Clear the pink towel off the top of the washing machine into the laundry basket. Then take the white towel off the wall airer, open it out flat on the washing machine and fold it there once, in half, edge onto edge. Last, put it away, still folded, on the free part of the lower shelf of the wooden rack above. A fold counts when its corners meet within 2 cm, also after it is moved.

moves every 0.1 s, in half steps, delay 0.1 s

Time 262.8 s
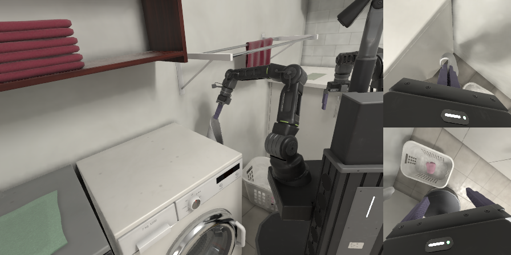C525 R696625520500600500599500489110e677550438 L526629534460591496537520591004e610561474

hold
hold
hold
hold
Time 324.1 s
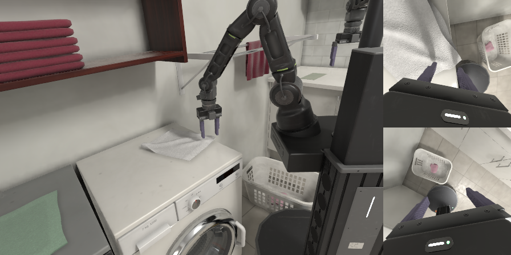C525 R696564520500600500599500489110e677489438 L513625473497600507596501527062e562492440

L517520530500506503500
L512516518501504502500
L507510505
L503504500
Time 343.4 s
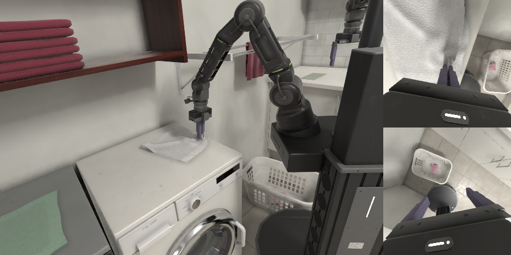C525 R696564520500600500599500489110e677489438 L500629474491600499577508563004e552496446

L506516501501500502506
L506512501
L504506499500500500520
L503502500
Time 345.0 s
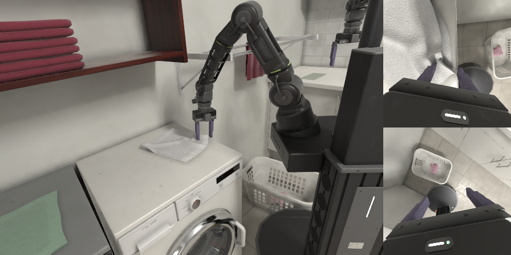C525 R696564521500600500599500489110e677489438 L505631479492600498594508533062e551497448

L501498502500516500500
L500498500500508500500
hold
hold
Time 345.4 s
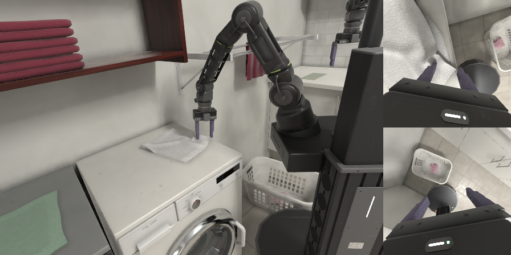C525 R696564521500600500599500489110e677489438 L505631480492600499598508520062e551497448

L503498497500498500500
L506500495500490500500
L506502492500482500500
L506502492502482499500
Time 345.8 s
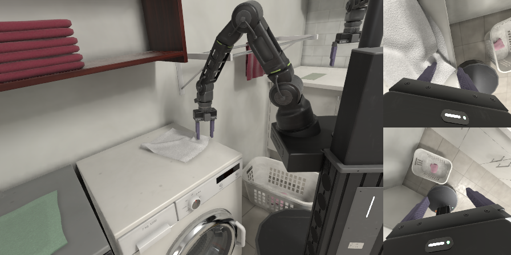C525 R696564521500600500599500489110e677489438 L506632480492600498596508527062e551497448

L506504495502488499500
L503504497500496500500
L502506499
L502506499
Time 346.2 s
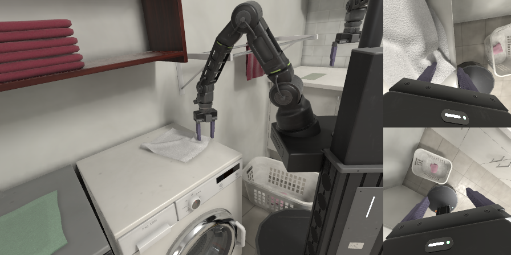C525 R696564520500600500599500489110e677489438 L506633479493600498594507532062e551497448

L502506499
L502498499
hold
hold
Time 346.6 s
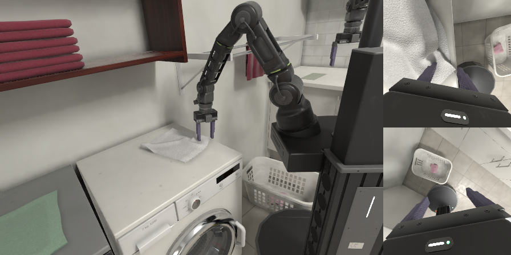C525 R696564520500600500599500489110e677489438 L506633479493600498594508532062e551497448

hold
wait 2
L502502499500500500490
L500506497500500500480
L497504497498500501500
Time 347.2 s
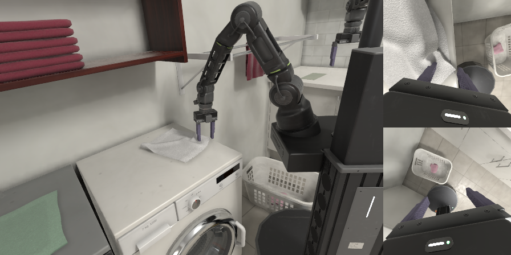C525 R696564520500600500599500489110e677489438 L506633479493600498594508532062e551498448

L493502495500500503470
L491502495498500504500
L493502495498500504490
L495502497498500504490
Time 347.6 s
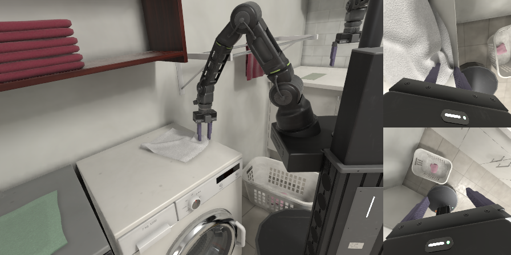C525 R696564520500600500599500489110e677489438 L504633478490599496594511532037e550498448

L493502495498500507490
L492502494496500508490
L491502495498500510490
L491502495496500511490
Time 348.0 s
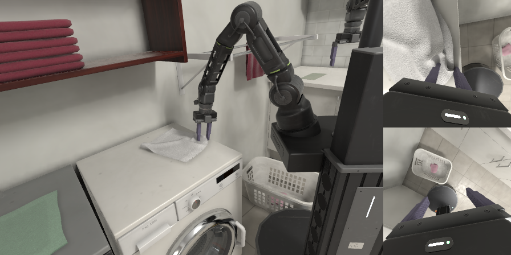C525 R696564520500600500599500489110e677489438 L503633478484599494594516531038e551498449

L489502493496500511490
L492504496498500507490
L495504497498500504490
L495504497500500503490
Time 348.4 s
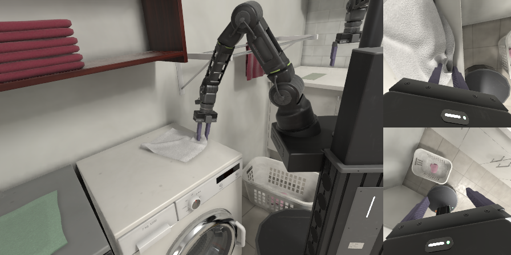C525 R696564520500600500599500489110e677489438 L501633477478597493592523531030e551497449

L495504497500500503490
L499504498498500501491
L499502498500500500490
L499504498500500500490
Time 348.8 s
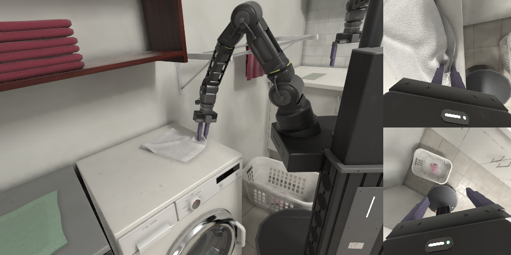C525 R696564520500600500599500489110e677489438 L501633477478597492592524531021e551498449

L499502498501498502490
L502502499500500500493
L502504499500500500493
L502502499500500500493
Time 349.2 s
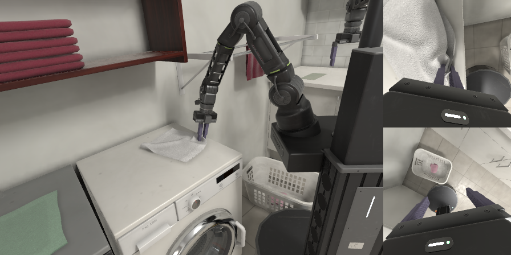C525 R696564520500600500599500489110e677489438 L501633477477597492592524531014e551498449

L502502499500500500495
hold
hold
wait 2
L500496497500502497500
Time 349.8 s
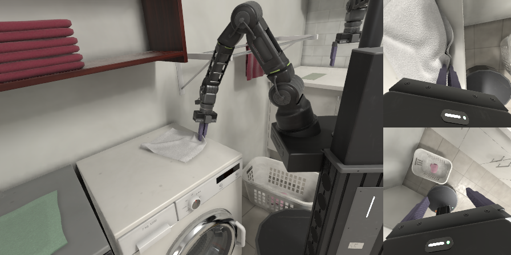C525 R696564520500600500599500489110e677489438 L500633477477597492592525531007e551497449

L497484497
L491470495502502499500
L488460495502504499500
L491464495500504497500
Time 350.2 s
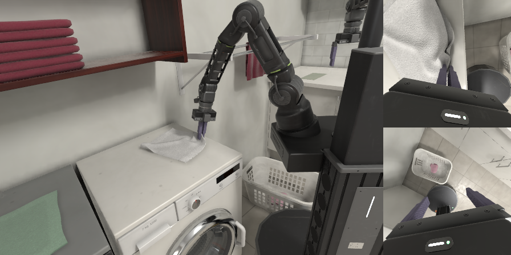C525 R696564521500600500599500489110e677489438 L499630477478597493593523530006e553496447

L493476495500502497500
L496488498
hold
L502498499500502500500
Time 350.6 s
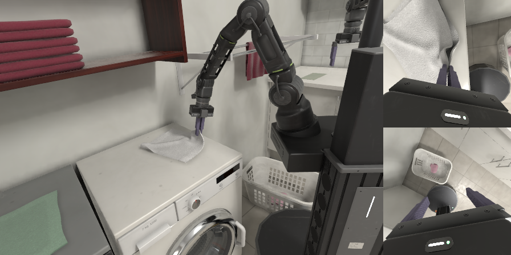C525 R696564520500600500599500489110e677489438 L498624476479598494593522528006e555495445

hold
hold
L503504497502500499500
L504510499502498496500
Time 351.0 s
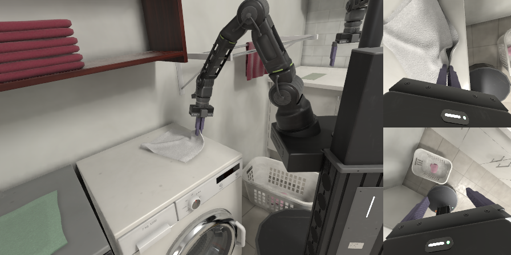C525 R696564520500600500599500489110e677489438 L498624476479598494594522528006e556495445

L508518501502498490500
L511524501504498489500
L510522502504498489500
L510518502502498490510
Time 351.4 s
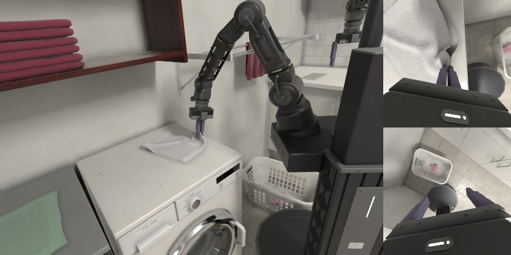C525 R696564521500600500599500489110e677489438 L499628476485599495594515530006e553496447

L507510499502500493500
L507504499502500496520
L511500501
L515498503502498499516
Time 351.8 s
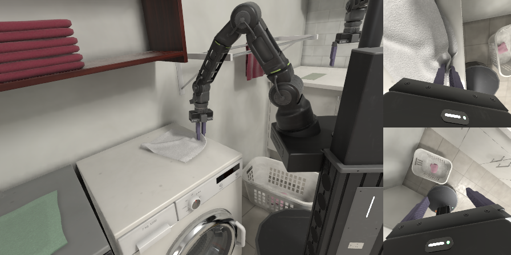C525 R696564520500600500599500489110e677489438 L501631477491600497595510531024e551498448

L519496505
L523498507502500499509
L526498507
L523498507500498500504
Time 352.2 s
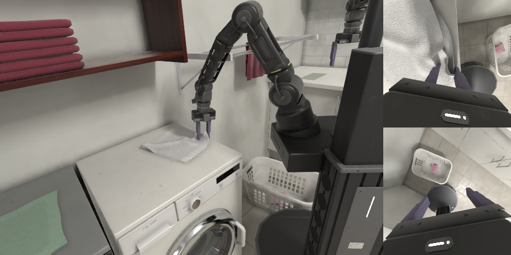C525 R696564520500600500599500489110e677489438 L504631478492600498595509531044e552497448

L518498506
L514498504
hold
hold
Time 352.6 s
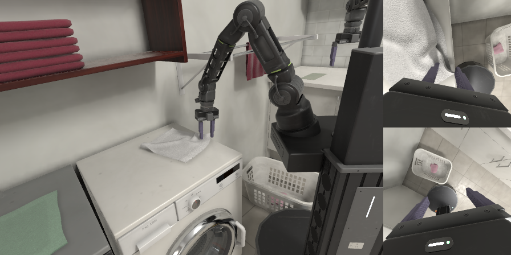C525 R696564521500600500599500489110e677489438 L508631480492600497594509532048e553496447

hold
L503502497500500497492
L503506497500500497490
L503508497
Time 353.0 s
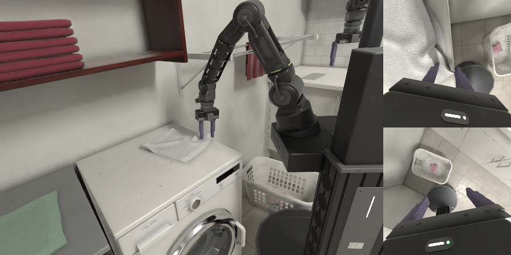C525 R696564520500600500599500489110e677489438 L509631479493600497594507532047e553496447

L505506496500500503490
L506506498500500503490
L507508499498500501490
L502506499498500501500
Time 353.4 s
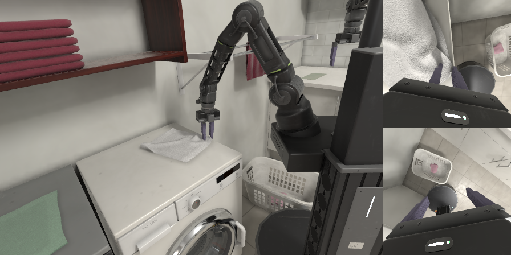C525 R696564520500600500599500489110e677489438 L509633479491600497594509532024e552497448

L500504497500500503490
L497506497498500504490
L497506497498500504492
L496504495498500507493
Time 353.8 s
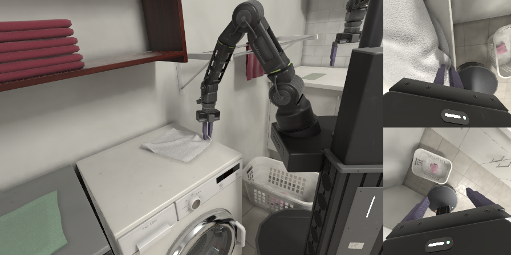C525 R696564520500600500599500489110e677489438 L508633479488599496594512532011e552497448

L496506495498500507500
L496506495496500508500
L495506494496500508500
hold
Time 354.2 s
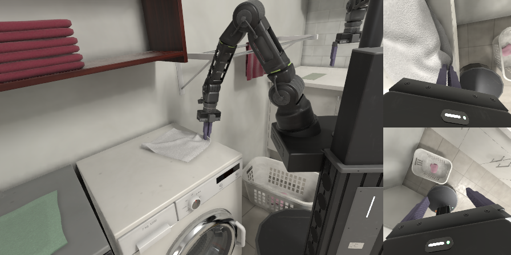C525 R696564520500600500599500489110e677489438 L507633479482598494593519532007e552497448

L496506495
hold
hold
hold
L496498495
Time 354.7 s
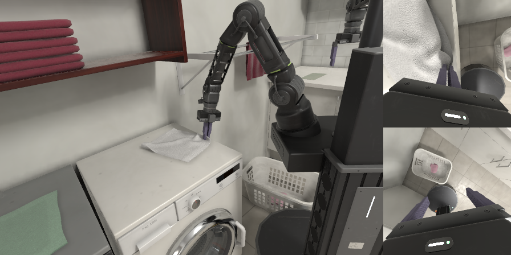C525 R696564520500600500599500489110e677489438 L507633479481598494593520532007e553497448

L492486494498500501500
L488470492500502503495
L482452491500504503500
L477436485498510504500
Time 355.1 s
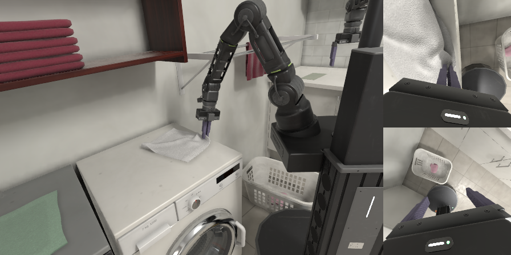C525 R696564521500600500599500489110e677489438 L505628478480598494593521531006e556494444

L472428482498514507500
L469428478498516510500
L469432478498518510500
L479448484498514507500
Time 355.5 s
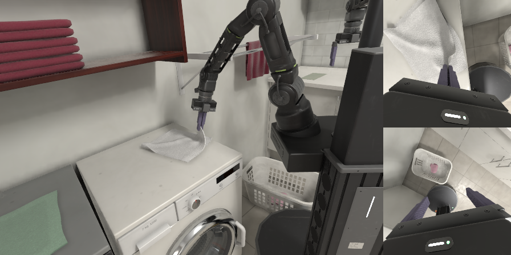C525 R696564520500600500599500489110e677489438 L499615474475597494594526522003e563491438

L487466490498508504500
L493484495
hold
hold
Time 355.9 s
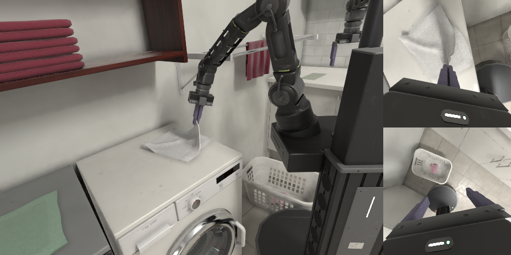C525 R696564520500600500599500489110e677489438 L495607472471596495595529515003e568490433

L502498499
hold
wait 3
L506506501499502498500
L511516504501502494500
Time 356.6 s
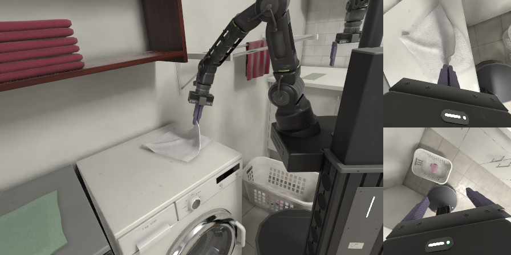C525 R696564520500600500599500489110e677489438 L496607472472596495595529515003e568490433

L519530508502502490500
L528542508503500485500
L532548510503500482500
L530548512503502482500
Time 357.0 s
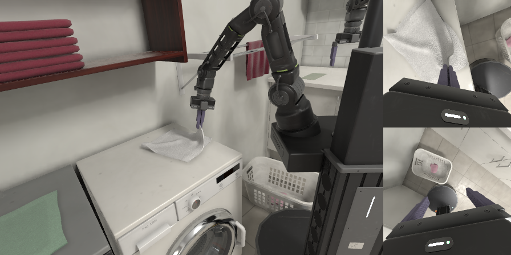C525 R696564520500600500599500489110e677489438 L501616474482598497597518515003e562492438

L527546511503502485500
L526544510503502485500
L523540507503502485500
L518536506504502486500
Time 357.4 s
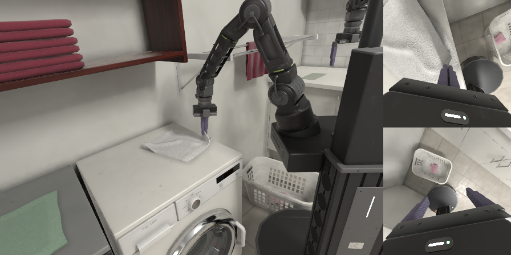C525 R696564520500600500599500489110e677489438 L506625476493600498599507514003e557494443

L514526504502500490500
L510514502501500494500
L507506502
L504500499
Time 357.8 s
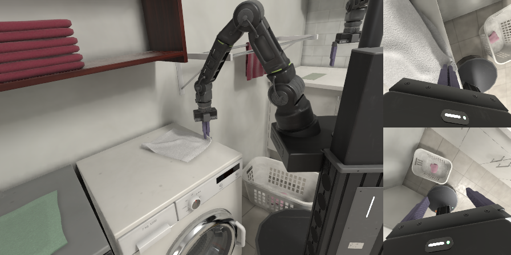C525 R696564521500600500599500489110e677489438 L508631477499600500599501513003e553496447

hold
hold
L502502499500500497500
L500504500500500497510
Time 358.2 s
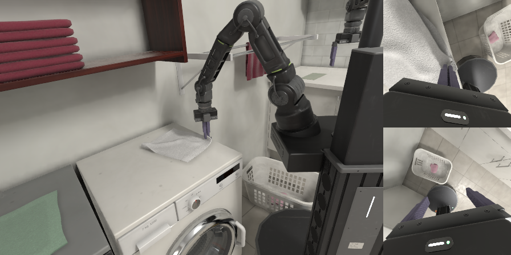C525 R696564520500600500599500489110e677489438 L508631478499600500599501513003e552496447

L498504501502500499504
L498504501502500499513
hold
hold
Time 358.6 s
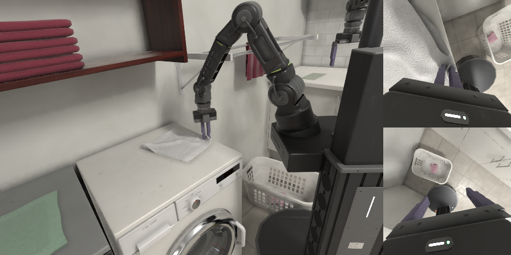C525 R696564520500600500599500489110e677489438 L508632478500600500599500513009e551497448

hold
hold
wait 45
L502498499500500500513
L502498499500500497500
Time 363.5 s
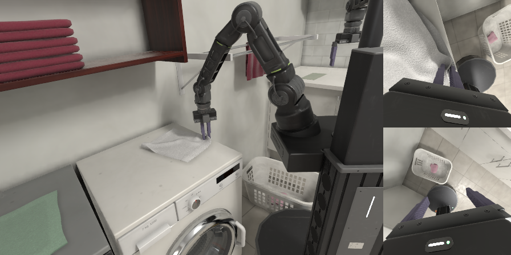C525 R696564521500600500599500489110e677489438 L508632478500600500599499513016e551497448

L500496500500500497528
L499496498501498494500
L499494498501496492534
L500494497501496492500
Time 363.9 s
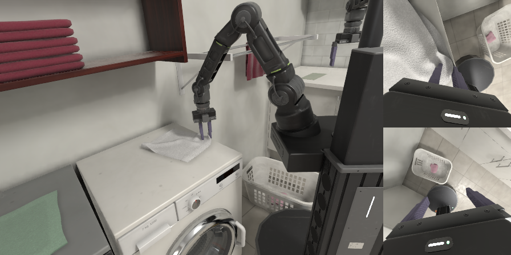C525 R696564521500600500599500489110e677489438 L508631478504600501599496514038e550498449

L502494499501498492523
L502494499502498493500
L499496498502498496500
hold
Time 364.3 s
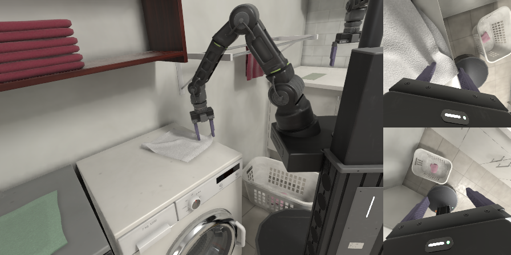C525 R696564521500600500599500489110e677489438 L507630478510600502598490516066e549499450

L502498499502500499500
hold
L502498499500500500500
L502498499500500500513
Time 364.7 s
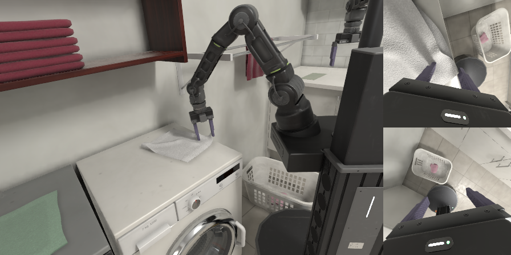C525 R696564521500600500599500489110e677489438 L507630478511599502598489516066e549499450

L507498499
L513496500500500500526
L517496502
L517496502500500500537
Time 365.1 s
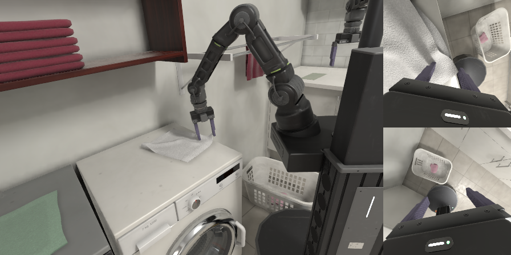C525 R696564521500600500599500489110e677489438 L509630478511599502598489516072e549498449

L516496500
L516498500
hold
hold
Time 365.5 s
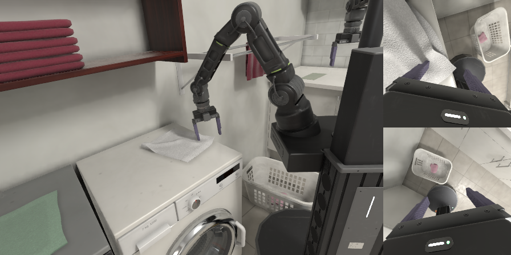C525 R696564520500600500599500489110e677489438 L512630479511599502598489516104e551497448

hold
L499494498500496503500
L496488498499492506492
L489482496499486511500
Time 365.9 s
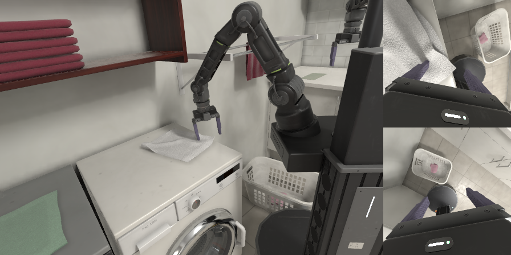C525 R696564521500600500599500489110e677489438 L511629479510600502598490519104e551497448

L483478495499480514486
L479478494500474513500
L474480493502470512491
L469488494502466509500
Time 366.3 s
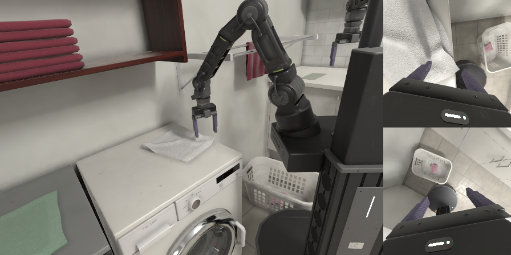C525 R696564520500600500599500489110e677489438 L507625478500600503594499535086e555495444

L467494494504464505495
L467496494506464501500
L465498495507464499496
L465498495506464501500
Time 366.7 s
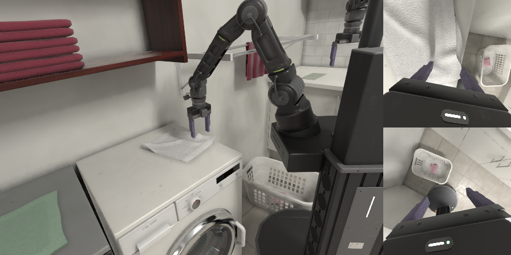C525 R696564520500600500599500489110e677489438 L499623477496600505580500559077e555495444

L467498494506466501495
L467498494507464502500
L465500495507464502495
L466498497506464501500
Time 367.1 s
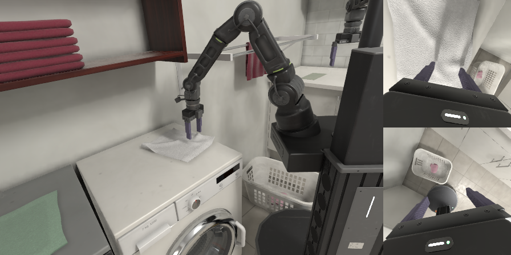C525 R696564520500600500599500489110e677489438 L490624476493599509558497581067e551497446

L467498494506464501496
L467498494508466501500
L465498495508466501495
L467498494506464501500
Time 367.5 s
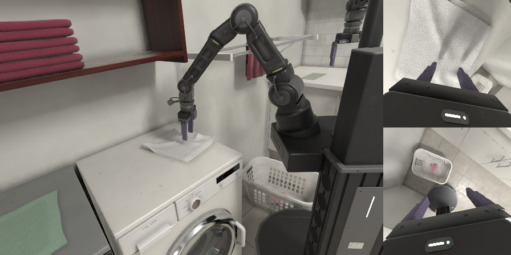C525 R696564520500600500599500489110e677489438 L483624475491599512537492593058e549498448

L467498494506464501495
L467498494506464501500
L467498494506464501497
L469498494506468501500
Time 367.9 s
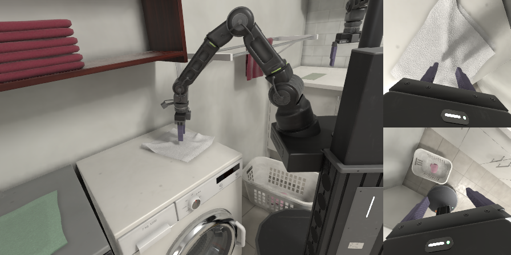C525 R696564520500600500599500489110e677489438 L474624474487598513506488599050e545501450

L473498496506472501500
L482498497504480502500
L490498498501488502500
L496498498
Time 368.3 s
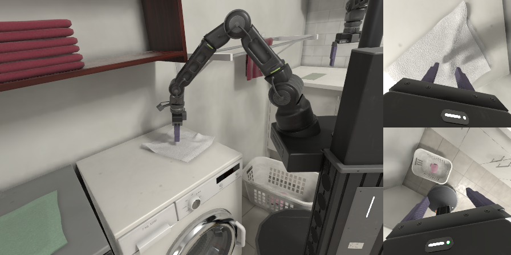C525 R696564520500600500599500489110e677489438 L470624473485598513491485598050e544502451

hold
hold
hold
L506498498500504500500
L510498500498508501497
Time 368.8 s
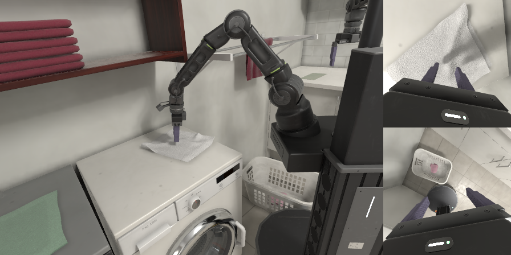C525 R696564520500600500599500489110e677489438 L469624473485598513489485598050e543503452

L516500497496514501500
L520502496494522499500
L526502497492528499500
L529504497492530499497
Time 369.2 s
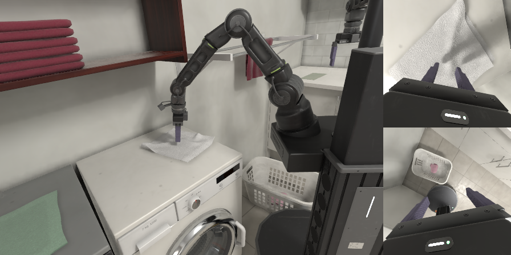C525 R696564520500600500599500489110e677489438 L472624473486598512501488599047e544502451

L530504496492530499500
L529504494490532500500
L529506494490530500500
L526508497492526499500
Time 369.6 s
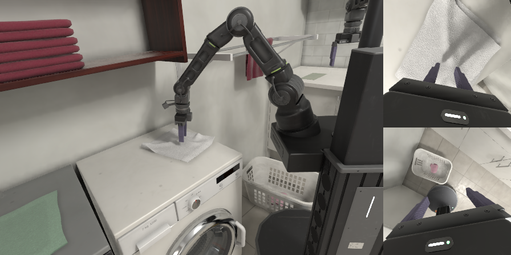C525 R696564520500600500599500489110e677489438 L479626472489599507527496596044e546500450

L522510498494518499500
L519514498497512500500
L515518496
L510516497
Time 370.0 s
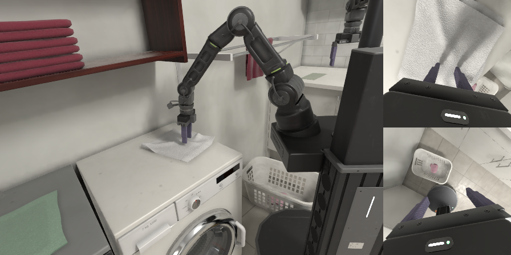C525 R696564520500600500599500489110e677489438 L483628472490599505539499592044e547500450

L507512499500500500500
L506508498
hold
L502498499500500500497
